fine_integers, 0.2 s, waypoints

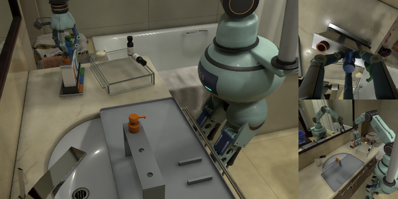R 562 -240 934, 1 0 -100, -28 -96 0, 26, tips 0 -19 146, 18 11 146, -18 11 146. Base. Camera 605 863 1413, -27 -78 -57, -94 33 -1
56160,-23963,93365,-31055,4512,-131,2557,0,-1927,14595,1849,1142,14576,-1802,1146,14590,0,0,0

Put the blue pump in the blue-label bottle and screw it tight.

56256,-24007,93165,-28880,12311,-152,1057,0,-651,14014,290,323,13877,-272,338,13873,7,1,-2
